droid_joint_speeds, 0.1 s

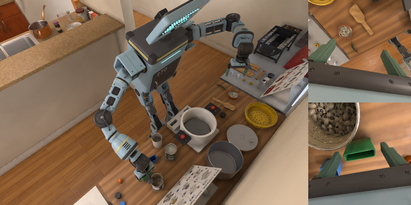R joints 73 68 -79 78 82 -67 11, 446 -532 63, 0 0 -100, -2 -100 0, 92. L joints 121 62 -100 112 97 -90 4, 439 322 310, 0 -1 -100, -71 -71 0, 105. Torso joints 474. Base. Camera 782 -665 1209, -49 37 -79, 67 74 -7

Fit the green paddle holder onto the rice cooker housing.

[-0.01, 0.00, 0.00, 0.01, 0.00, 0.02, 0.00, 0.17, 0.00, 0.00, 0.00, 0.00, 0.00, 0.00, 0.00, 0.05, 0.000, 0.000, 0.000, 0.00]
